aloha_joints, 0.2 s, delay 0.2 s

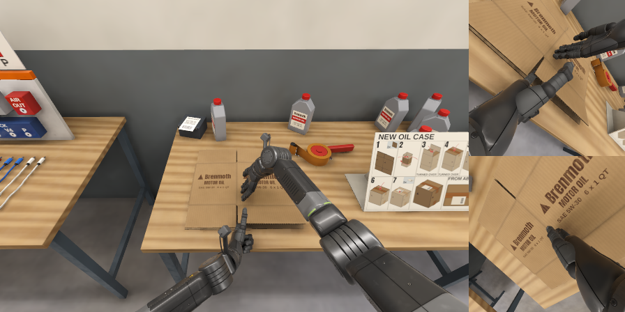R joints 45 4 -34 52 53 -69 104, 585 21 874, 7 94 -35, 21 -35 -91, 30, tips 56 104 74, 27 143 97, 9 153 103, -17 144 98, -39 120 89. L joints 10 13 -55 87 -16 -30 145, 409 -88 795, 31 -91 -28, -75 -42 51, 15, tips 104 -64 62, 37 -147 91, 5 -40 64, -10 -37 59, -21 -38 54. Torso joints 385. Base. Head 0 43. Camera 71 0 1482, 73 0 -69, 0 -100 0
[0.181, 0.224, -0.967, 1.515, -0.284, -0.529, 2.534, 0.15, 0.104, -0.064, 0.062, 0.037, -0.147, 0.091, 0.005, -0.040, 0.064, -0.010, -0.037, 0.059, -0.021, -0.038, 0.054, 0.794, 0.070, -0.590, 0.902, 0.923, -1.197, 1.807, 0.31, 0.056, 0.104, 0.074, 0.027, 0.143, 0.097, 0.009, 0.153, 0.103, -0.017, 0.144, 0.098, -0.039, 0.120, 0.089, 0.385, 0.000, 0.000, 0.000, -0.001, 0.759]

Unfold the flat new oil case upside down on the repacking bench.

[0.192, 0.233, -0.976, 1.502, -0.248, -0.518, 2.537, 0.18, 0.104, -0.063, 0.062, 0.022, -0.151, 0.085, 0.005, -0.040, 0.064, -0.010, -0.037, 0.060, -0.023, -0.038, 0.055, 0.808, 0.066, -0.577, 0.872, 0.942, -1.221, 1.814, 0.35, 0.056, 0.104, 0.074, 0.027, 0.144, 0.096, -0.013, 0.159, 0.089, -0.017, 0.145, 0.098, -0.040, 0.123, 0.085, 0.385, 0.000, 0.000, 0.000, -0.004, 0.759]
